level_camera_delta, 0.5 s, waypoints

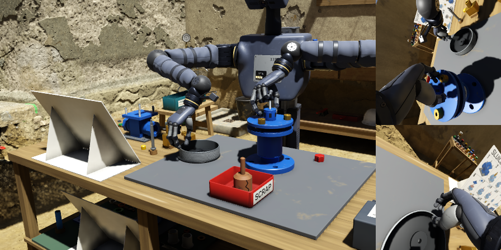R -43 459 1372, 0 100 -1, -84 0 -55, 22, tips 15 29 124, 24 65 125, 6 65 125, -10 40 66, -22 39 60. L 251 341 1325, 5 94 -34, 99 0 15, 37, tips 15 -21 125, 24 -73 126, 6 -73 125, -10 -40 66, -22 -39 59. Camera 536, -1 27 96, 100 5 0

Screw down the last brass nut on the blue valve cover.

R499500500500500500501t501499500i500500500m500500500r500500500l500500500 L501499544500500500499t500500500i500503499m500500500r500500500l500500500
